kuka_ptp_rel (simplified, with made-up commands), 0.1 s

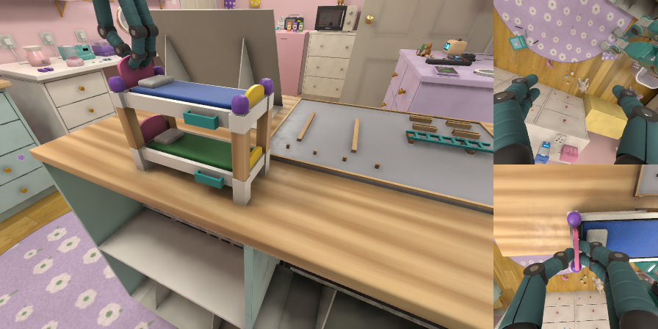R joints 94 46 -75 62 -85 93 15, 582 -215 996, -2 -2 -100, -94 -34 3, 1, tips 0 -8 145, 12 10 146, -12 9 147. L joints 57 111 -33 123 -64 93 -104, 300 389 1097, 0 0 -100, -76 -65 0, 112, tips 0 66 145, 12 -64 147, -12 -64 147. Torso joints 485. Base. Head -46 35. Camera 169 -63 1058, 57 -59 -57, -72 -70 0

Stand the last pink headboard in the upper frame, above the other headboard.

R: PTP_REL {A1 -0.18, A2 -0.05, A3 -0.02, A4 -0.09, A5 0.01, A6 -0.08, A7 -0.12}
R: GRIP(0.0)
L: PTP_REL {A1 0.04, A2 0.00, A3 0.05, A4 0.08, A5 0.02, A6 0.03, A7 0.10}
L: GRIP(112.7)
